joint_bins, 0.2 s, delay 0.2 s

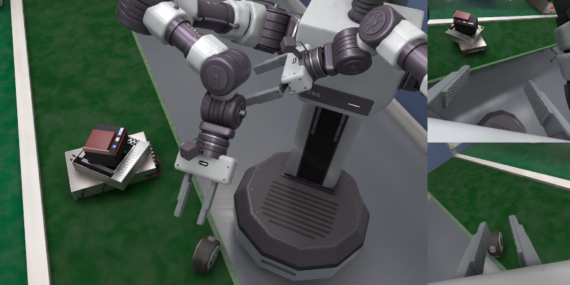R joints 125 38 -114 126 -65 -34 -8, 603 -178 153, 82 5 -58, 6 -100 0, 37. L joints 116 5 -66 143 -61 -16 -21, 257 -180 223, 13 -81 -57, -99 -15 0, 104. Torso joints 500. Camera 919 17 822, -59 -27 -76, -42 91 0

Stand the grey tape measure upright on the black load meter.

119 114 122 129 121 116 150 177 128 128 128 128 128 128 128 254 128
